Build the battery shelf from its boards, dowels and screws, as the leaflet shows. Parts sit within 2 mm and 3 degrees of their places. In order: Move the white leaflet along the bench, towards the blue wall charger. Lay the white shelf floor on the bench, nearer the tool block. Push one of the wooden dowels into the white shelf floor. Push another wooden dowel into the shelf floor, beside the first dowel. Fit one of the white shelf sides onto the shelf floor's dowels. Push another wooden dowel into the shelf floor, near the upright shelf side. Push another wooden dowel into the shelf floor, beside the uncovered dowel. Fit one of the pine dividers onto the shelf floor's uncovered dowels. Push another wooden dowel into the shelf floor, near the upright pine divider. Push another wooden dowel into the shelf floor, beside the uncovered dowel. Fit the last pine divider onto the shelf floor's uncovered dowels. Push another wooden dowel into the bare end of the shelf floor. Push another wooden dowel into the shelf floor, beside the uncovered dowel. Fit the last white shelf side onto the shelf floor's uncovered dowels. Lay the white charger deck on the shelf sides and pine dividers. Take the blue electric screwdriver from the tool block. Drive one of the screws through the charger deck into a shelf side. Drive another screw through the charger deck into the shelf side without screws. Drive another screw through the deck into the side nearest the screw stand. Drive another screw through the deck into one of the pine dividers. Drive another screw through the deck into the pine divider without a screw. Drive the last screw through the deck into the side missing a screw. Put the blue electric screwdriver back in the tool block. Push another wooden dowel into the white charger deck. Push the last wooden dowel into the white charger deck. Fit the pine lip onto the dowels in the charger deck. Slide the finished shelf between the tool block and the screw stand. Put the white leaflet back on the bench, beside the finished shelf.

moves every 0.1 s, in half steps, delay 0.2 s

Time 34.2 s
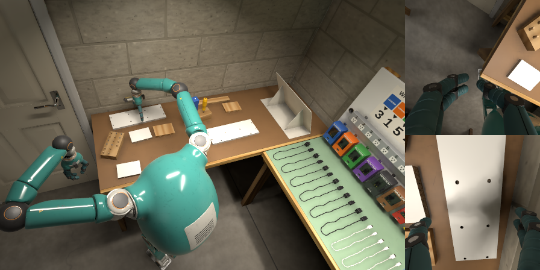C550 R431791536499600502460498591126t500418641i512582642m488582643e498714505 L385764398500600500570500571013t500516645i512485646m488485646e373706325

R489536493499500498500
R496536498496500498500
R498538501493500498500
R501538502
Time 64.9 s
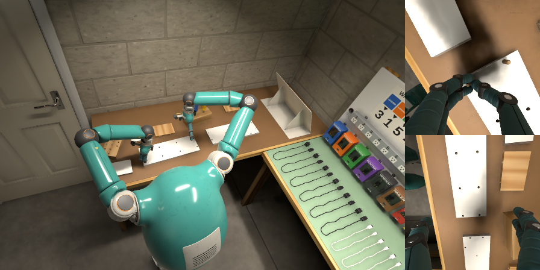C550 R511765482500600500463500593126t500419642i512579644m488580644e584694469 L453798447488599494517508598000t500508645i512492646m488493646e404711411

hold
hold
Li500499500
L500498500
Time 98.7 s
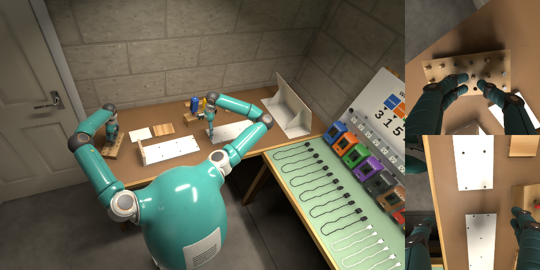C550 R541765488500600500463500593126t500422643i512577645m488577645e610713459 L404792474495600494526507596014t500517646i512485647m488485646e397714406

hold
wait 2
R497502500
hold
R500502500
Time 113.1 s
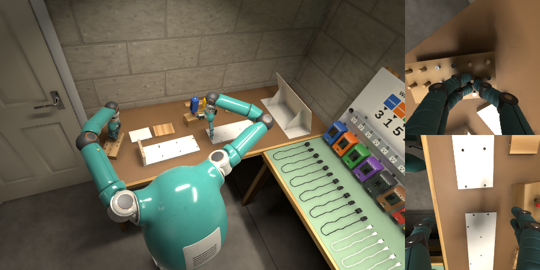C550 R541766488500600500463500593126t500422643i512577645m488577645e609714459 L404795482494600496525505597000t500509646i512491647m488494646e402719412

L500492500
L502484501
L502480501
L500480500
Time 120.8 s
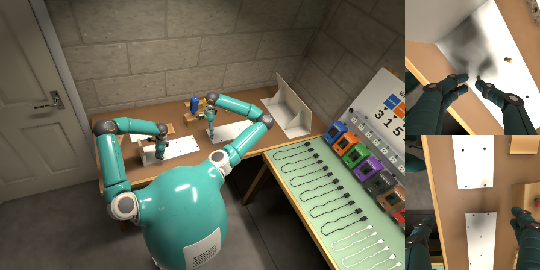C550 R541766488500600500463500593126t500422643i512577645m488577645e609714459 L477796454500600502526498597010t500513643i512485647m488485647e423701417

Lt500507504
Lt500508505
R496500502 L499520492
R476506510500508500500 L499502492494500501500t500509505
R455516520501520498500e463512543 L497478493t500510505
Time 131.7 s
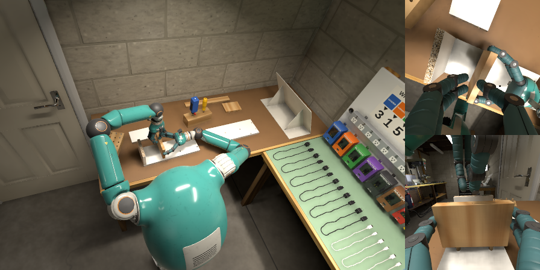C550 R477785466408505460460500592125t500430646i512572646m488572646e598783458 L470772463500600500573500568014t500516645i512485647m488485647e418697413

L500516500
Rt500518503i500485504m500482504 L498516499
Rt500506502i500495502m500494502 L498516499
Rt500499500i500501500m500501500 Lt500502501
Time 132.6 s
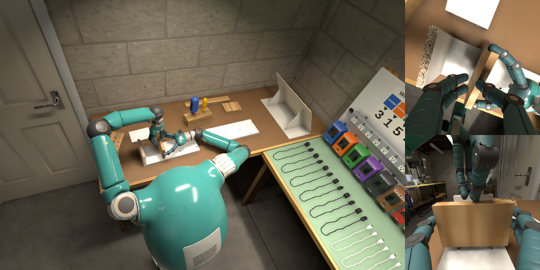C550 R477785466409505460460500592126t500426645i512576645m488576645e598783458 L471775464501600501573499568012t500514644i512485647m488485647e418698413

Rm500501499
Lt500505503
R500496503
R499482502506500499500 Lt500506503
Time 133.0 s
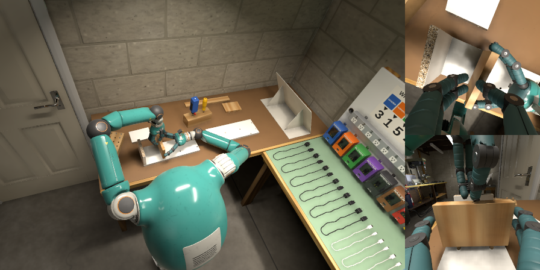C550 R477785466409505460460500592126t500421644i512579644m488579644e598783458 L471775464501600501573499568012t500514645i512485647m488485647e418698413

R497462500511500498500
R497450500515502496500
R497448500515502496500 Lt500507503
R499456502512500496500
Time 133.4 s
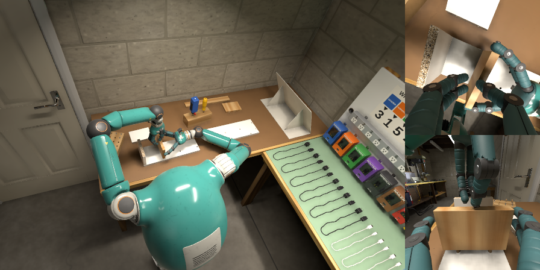C550 R477780466409508460460495592126t500421644i512579644m488578644e599777461 L471775464501600501573499568012t500515645i512485647m488485647e418698413

R500468500508500499500
R500484500 Lt500507502
R499496502
hold
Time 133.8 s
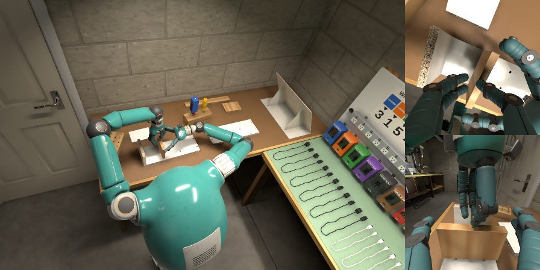C550 R477772465409514462460489591126t500421643i512578644m488578644e600771464 L470775464501600501573499568013t500515646i512485647m488485647e418698413

Rt500511502i500492503m500493503
R499498502t500515502i500488503m500489503 Lt500507503
R500498503501500498500t500512501i500489502
Rt500510500i500489500m500489500e502488504
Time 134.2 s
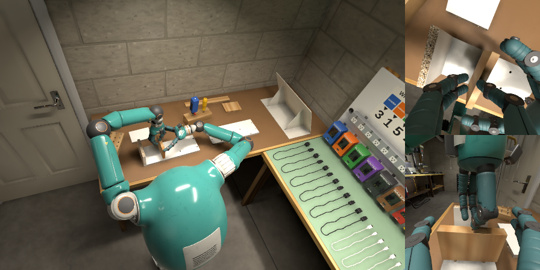C550 R476771465409513462460489591126t500426645i512575645m488576645e600771464 L470775464501600501573499568013t500516645i512485647m488485647e418698413

Rt500507500i500488500m500488500 Lt500508503
Ri500488500m500489500
Rt500504500i500495500m500495500
Rt500504500i500495500m500495500
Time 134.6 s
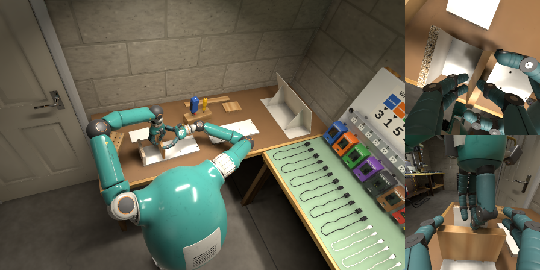C550 R477771466409514462460488591101t500440646i512558647m488559647e601769465 L470775464501600501573499568013t500516645i512485647m488485647e418698413

Rt500505500m500496500
Rt500499501i500494500m500495500
Rt500499500i500498500m500498500
Rt500502500i500497500m500497500
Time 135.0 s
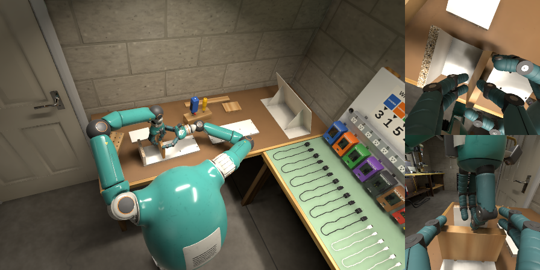C550 R477771466409514462460488591093t500445646i512554647m488555647e601769465 L470775464501600501573499568013t500516645i512485647m488485647e418698413

Rt500514500i500491500m500490500
Rt500502500i500499500m500498500
Ri500503500m500502500 Lt500508503
R500500500t500495499
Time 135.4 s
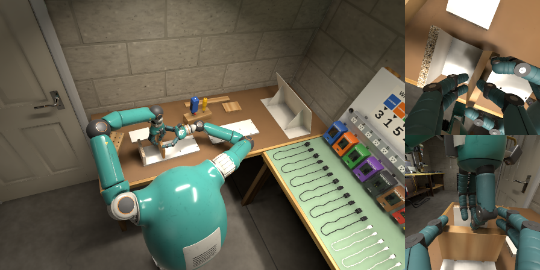C550 R477771466409514462460488591079t500451646i512547647m488548647e601769465 L470775464501600501573499568013t500516645i512485647m488485647e418698413

hold
R499498502
hold
hold
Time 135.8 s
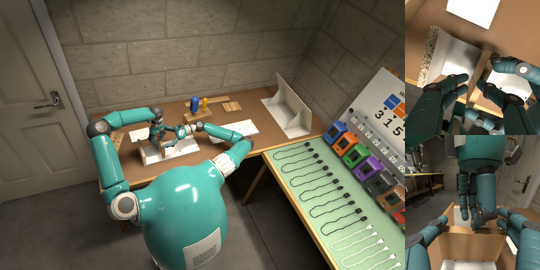C550 R476771465409514462460488591089t500446645i512553647m488553647e601769465 L470775464501600501573499568013t500516645i512485647m488485647e418698413

R502500501 Lt500509503
R502498501
R499502502
R499512502
R499518502 Lt500508503
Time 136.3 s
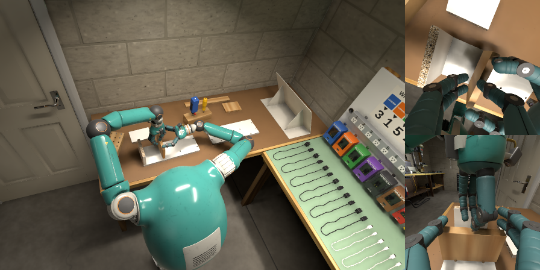C550 R476771465409514462460488591089t500446645i512553647m488553647e601769465 L470775464501600501573499568014t500516645i512485647m488485647e418698413

R500520500
R502520501 L500518500
R500520503 L500524500
R500522503 L498528499
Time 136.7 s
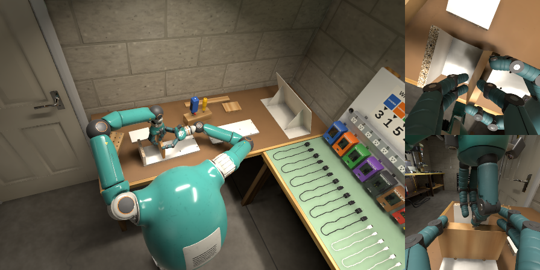C550 R476774465409514462460489591089t500446645i512553647m488553647e600772464 L470775464501600501573499568014t500516645i512485647m488485647e418698413

R500526503 L498530499t500508503
R500530503 L498532499
R500534503t500499500 L498534499
R500534503 L498534499
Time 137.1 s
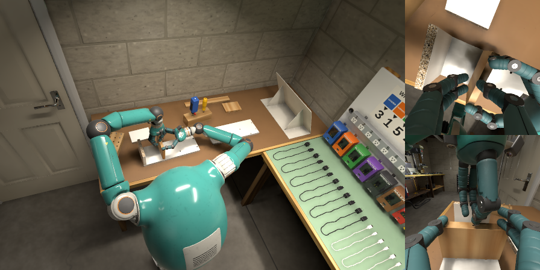C550 R476776465408513462460490591089t500447645i512553647m488553647e600774463 L471776464501600502573498568013t500515645i512485647m488485647e418699414

Lt500509503
hold
Rt500497500 Lt500510504
Rt500497501m500498500
R499530504502502497500 L497532498
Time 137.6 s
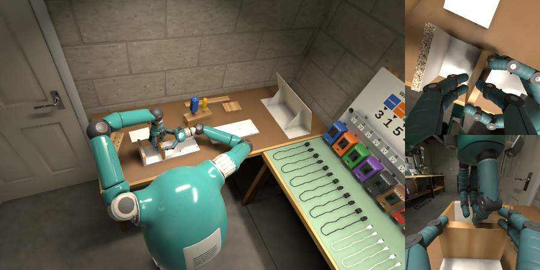C550 R477777465409512461460491591089t500447645i512553647m488554646e600775462 L471777464501600503573497568012t500514644i512485647m488485647e417699414

R499534504496502492500 L497540498t500511505
R499536504494502491500t500497500 L497546498
R500536503 L495548497
R498502506500500500500m500498501 L498502506500500500500t500513506m500499500
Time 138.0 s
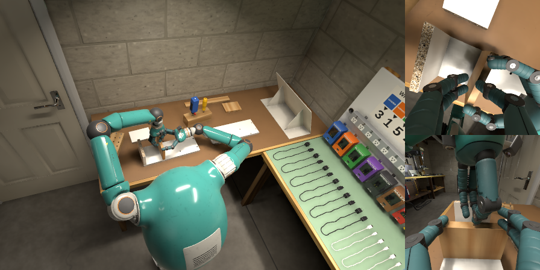C550 R476777465409513461460492591089t500447646i512553647m488554646e599775463 L471778464502600503573496568011t500513643i512485647m488485647e417700414

Rt500496499m500497501 Lt500514506
hold
hold
R500504500m500501500 Lt500506502
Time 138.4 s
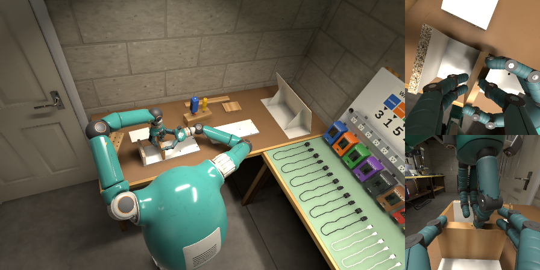C550 R476777466409512461460492591091t500444645i512553647m488551647e599775463 L471778465502600504573495568018t500520647i512485647m488484647e417700414

Rt500498500i500502500m500503500 Lt500501501m500501500
R504492501501500496500t500489499i500510500m500512500 L498492496t500496499
R510474502504500491500t500479498i500517500m500523499 L495476489t500494498
R525454510506502475500t500478497i500522498m500528496 L478464487499496502500t500493497
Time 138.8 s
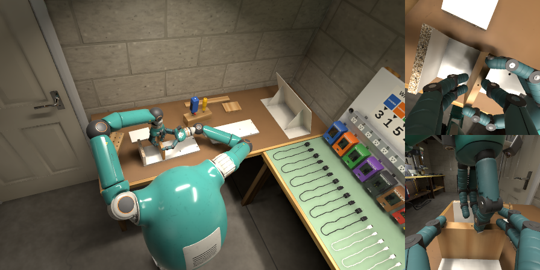C550 R476777466409513461460492591093t500443645i512554647m488552647e599775463 L471778465502600504573496568022t500524649i512485647m488485647e417700414

R543442518502504455500t500487498i500519496m500519495 L452462488497490500500
R546452522506506446500t500493498 L425476489497484500500
R538470522514504444500t500496499m500502499 L407496486498480503500
R532488517519500445500t500498499 L399510484497480505500e448498459
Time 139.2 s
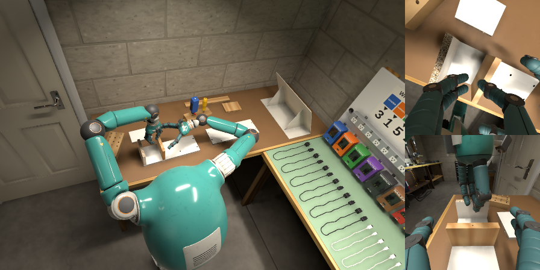C550 R484766469415540465461499592126t500420643i512578644m488580643e605747468 L461770462501600503568497573015t500517646i512485647m488485647e410696408

R531494519522500444500 L398512482496478502500t500499500e449500457
R528496519522500444500t500501500 L401514485496478502500
R526498518522500444500 L401518485498478503500
R526500515524500444500 L403528486497478505500
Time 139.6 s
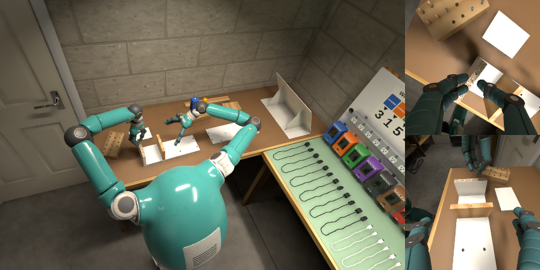C550 R492765473439575474462501592126t500419642i512580643m488580643e599732472 L439772458498600501556500583014t500516646i512485647m488485647e399696398

R526498515524500444500 L405538485496480502500
R524498514523500446500 L410544486496480502500
R522500513522500447500 L410546486498478503500e470522477
R519502511518500454500 L414548487498478503500e475520480
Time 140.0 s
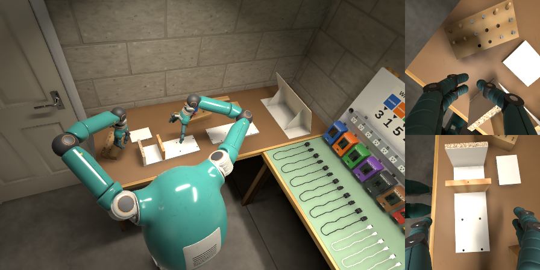C550 R498765477470595488462500593126t500419642i512580643m488580644e589729478 L421778455497600498544503590014t500516646i512485647m488485647e392699393

R514502508513500468500 L423548488498480503500e480522486
R509504504505500482500 L448548491496484502500
R503500502503500492500 L478538497499490502500
L496526499499494502500
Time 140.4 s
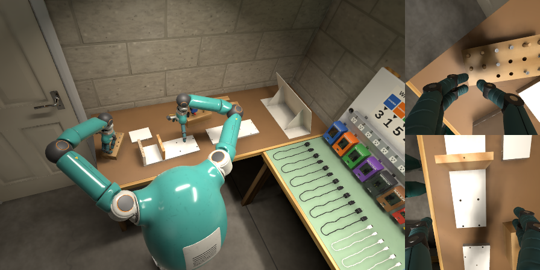C550 R502765479499600500462500593126t500419642i512580643m488580644e575726484 L403789452495600495528506596014t500516646i512485647m488485647e386705388

hold
hold
hold
hold
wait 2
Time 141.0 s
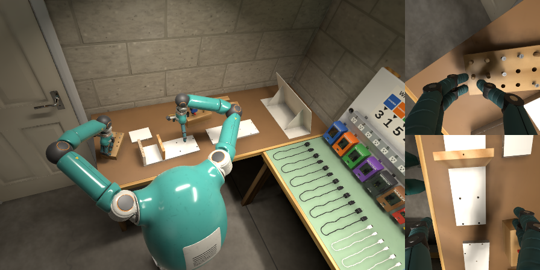C550 R502765479501600500462500593126t500419642i512580643m488580644e574726484 L402792452495600494526507596014t500516646i512485647m488485647e385707389

L500508500
L499514502
L499516502
L500514500
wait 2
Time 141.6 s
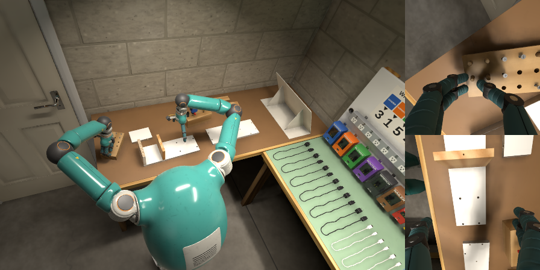C550 R502765479501600500462500593126t500419642i512580643m488580644e574726484 L402795452495600494526507596014t500516646i512485647m488485647e385708389

Lt500496500i500504500m500504500
Lt500495500i500505500m500505500
Lt500495500i500505500m500505500
Lt500495500i500505500m500505500
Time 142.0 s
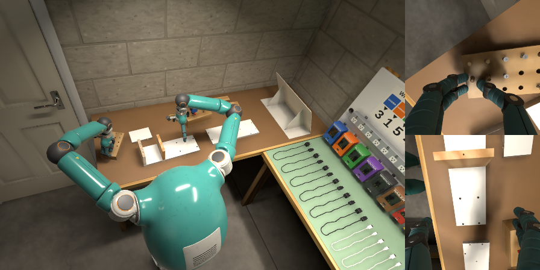C550 R502765479501600500462500593126t500419642i512580643m488580644e574726484 L402795452495600494526507596013t500515646i512485647m488486647e385708389

Lt500495500i500505500m500505500
Lt500495500i500505500m500505500
Lt500498499i500502499m500501499
hold
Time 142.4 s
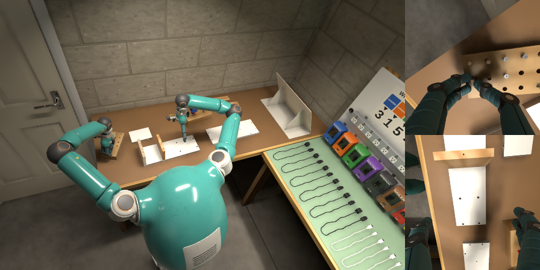C550 R502765479501600500462500593126t500419642i512580643m488580644e574726484 L402795452495600494526507596001t500509646i512491647m488492647e385708389

hold
hold
hold
L500494500
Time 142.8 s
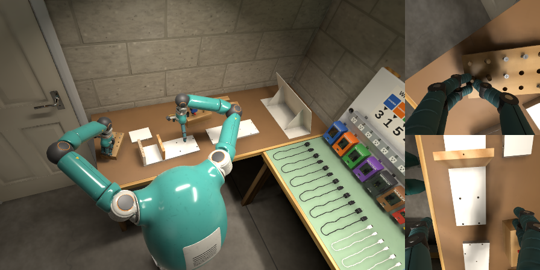C550 R502765479501600500462500593126t500419642i512580643m488580644e574726484 L402795452495600494526507596000t500509645i512490647m488493646e385708389

L500486500
L499480502
L500480500
L500474500
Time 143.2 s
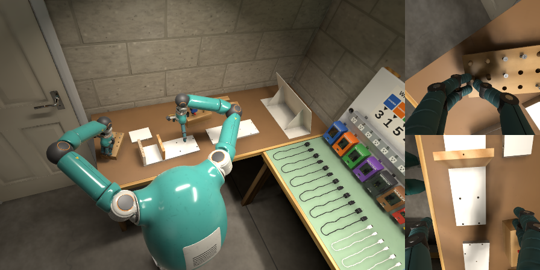C550 R502765479501600500462500593126t500419642i512580643m488580644e574726484 L402793452495600494526507596001t500509645i512490647m488493646e385707389

L500468500
L500476500
hold
hold
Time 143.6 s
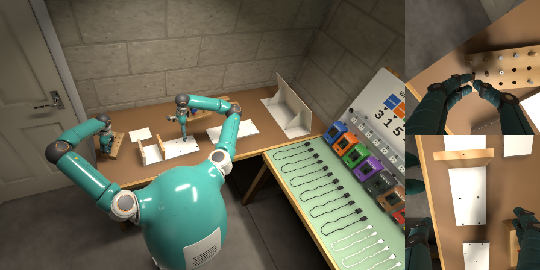C550 R502765479501600500462500593126t500419642i512580643m488580644e574726484 L402787452495600494526507596001t500509645i512490647m488493646e386705387

hold
R509500484 L500476500
R518500467 L500450500
R528500453 L502424501e510464485
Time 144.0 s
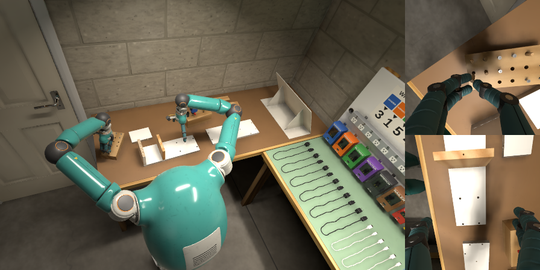C550 R503765478501600500462500593126t500419642i512580643m488580644e574726484 L402785452495600494526507596001t500509645i512490647m488493646e386704387

R531500446499498502500e530490489 L501416498
R525500454e525486488 L500428500
R516498470 L500450500
R508502486 L500484500
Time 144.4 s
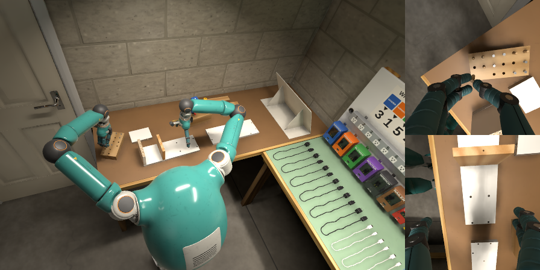C550 R509765468500600501462499592126t500419642i512580643m488580644e580724482 L402768452495600495526506596001t500509645i512490647m488493646e388697384

L499496502
hold
hold
hold
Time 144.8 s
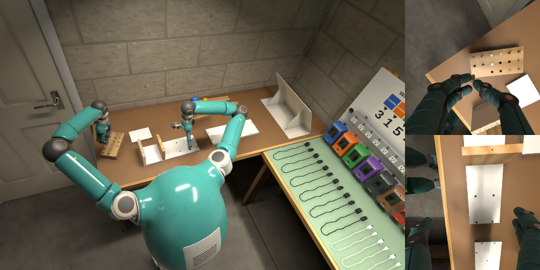C550 R510765466500600500462500592126t500419642i512580643m488580644e581723481 L402766452495600494526507596001t500509645i512490647m488493646e388696384

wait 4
B500499500
B501495499
B502490498
R502500504 B503486497
B504481496
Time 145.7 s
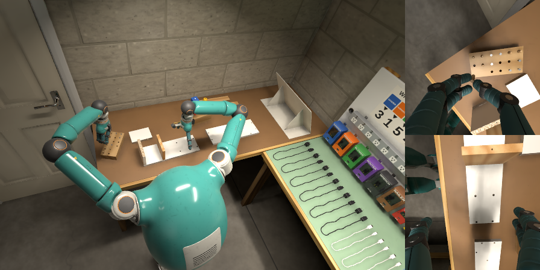C550 R511765467500600500462500592126t500419642i512580643m488580644e583723482 L403766453495600494526507596001t500509645i512490647m488493646e390696386

B504476495
B505472494
B506470493
B506467493
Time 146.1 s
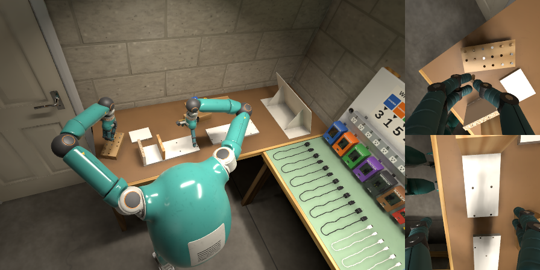C550 R517765472500600500463500593126t500419642i512580643m488580644e589723486 L410766459495600494527507596001t500509645i512490647m488493646e395696391

B507465493
B507463492
Lt500500499i500503498 B507463492
B507463492
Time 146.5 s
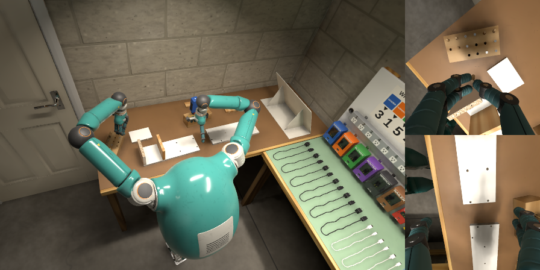C550 R531765481500600500465500594126t500419642i512580643m488580644e602723494 L423766470495600494529507596001t500509645i512490647m488493646e407696403

B507464492
B506466493
B506468493
B505470494
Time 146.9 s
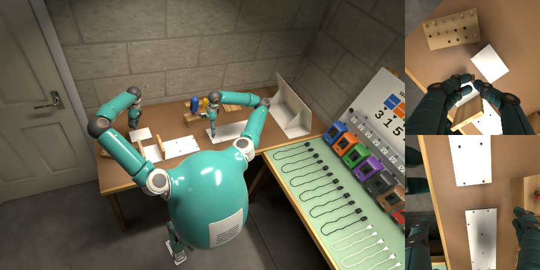C550 R546765491500600500467500594126t500419642i512580643m488580644e618723502 L438766483495600494531507595001t500510645i512491646m488493646e420696416

B505474494
B504478495
B504482496
B503487498
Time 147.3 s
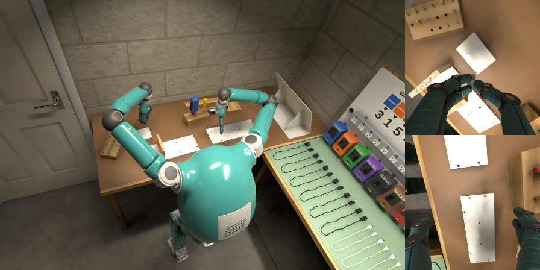C550 R560765500500600500469500595126t500419642i512580643m488580644e633723509 L452766494494600494533507594001t500510645i512491646m488493646e433696428

B502492499
hold
hold
Lt500498500i500501500
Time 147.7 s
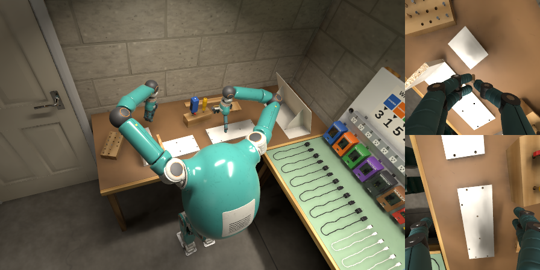C550 R565765503500600500470500595126t500419642i512580643m488580644e637723511 L457766498494600495534507594001t500510645i512491646m488493646e437696431

hold
hold
hold
hold
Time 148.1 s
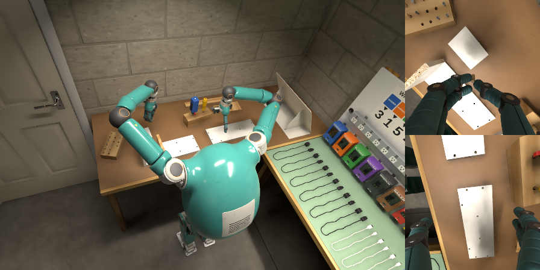C550 R565765503500600500470500595126t500419642i512580643m488580644e637723511 L456766498494600495534507594001t500510645i512491646m488493646e437696431

hold
L526500492
L556502484500498500500
L581502475500496500500
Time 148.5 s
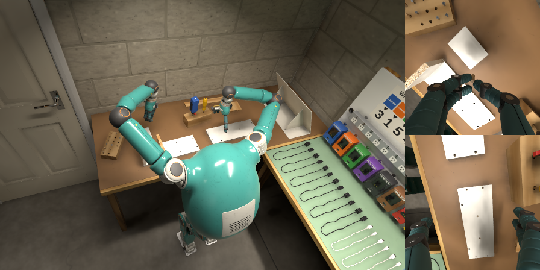C550 R565765503500600500470500595126t500419642i512580643m488580644e637723511 L458766497495600495534507594001t500510645i512491646m488493646e437696431

L598504471500496500500
L606508469500496500500
L601518468500494500500e533482523
L584546475501494498500e531494530
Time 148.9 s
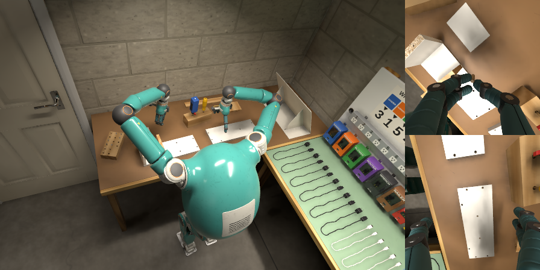C550 R565765503500600500470500595126t500419642i512580643m488580644e637723511 L475767492494600495531507595001t500510645i512491646m488493646e440693433

L569576480501496498500
L558592483500496500500
L550584485500496500500
L539564488501496498500
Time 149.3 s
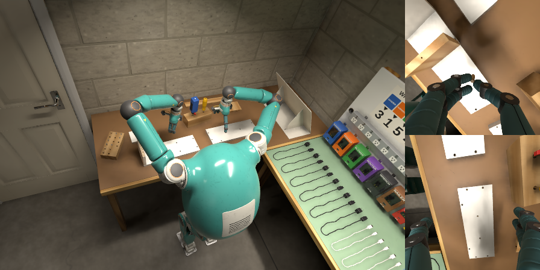C550 R565765503500600500470500595126t500419642i512580643m488580644e637724512 L494782486494600495528506596001t500510645i512491646m488493646e448694442

L526542492
L512520495
hold
L500500500
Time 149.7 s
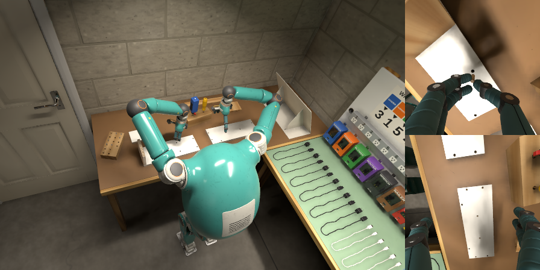C550 R565765503500600500470500595126t500419642i512580643m488580644e637724512 L500792484494600495526506596001t500510645i512491646m488493646e451697447

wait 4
L497506501
L493514500501500503500
L493518500
L496516500
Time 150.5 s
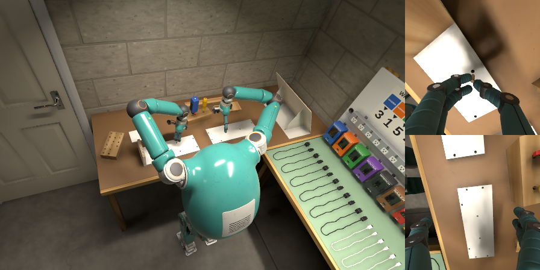C550 R565765503500600500470500595126t500419642i512580643m488580644e637724512 L500793485494600496526506596001t500510645i512491646m488493646e451698448

L498514499
L501512498
L501510498
L500510500
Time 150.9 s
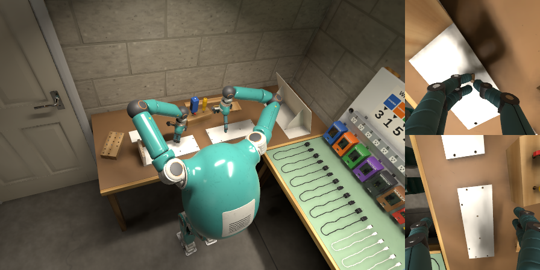C550 R565765503500600500470500595126t500419642i512580643m488580644e637724512 L499796484493600496526506596001t500510645i512491646m488493646e451700449

Le507496504
hold
hold
Li500503499
